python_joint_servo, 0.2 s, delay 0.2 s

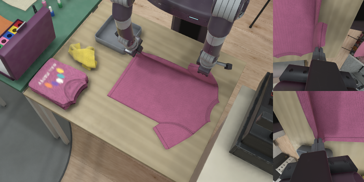R joints -6 55 35 99 14 16 -97, 247 -153 49, -42 2 -91, 91 -2 -42, 3. L joints 4 34 40 115 -9 9 -85, 236 208 125, -31 0 -95, -95 0 31, 3. Torso joints 846. Base. Camera 1050 297 1300, -42 -24 -88, -49 87 0
right.servo_j([-0.108, 0.963, 0.610, 1.727, 0.247, 0.277, -1.688])
right.gripper.move(0.003)
left.servo_j([0.074, 0.595, 0.694, 2.006, -0.164, 0.162, -1.483])
left.gripper.move(0.003)
torso.move(0.846)
base.move(0.000, 0.000, 0.000)

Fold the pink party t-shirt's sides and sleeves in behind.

right.servo_j([-0.095, 0.955, 0.629, 1.757, 0.211, 0.239, -1.679])
right.gripper.move(0.000)
left.servo_j([0.052, 0.577, 0.729, 2.044, -0.152, 0.106, -1.461])
left.gripper.move(0.000)
base.move(0.014, 0.010, -0.009)
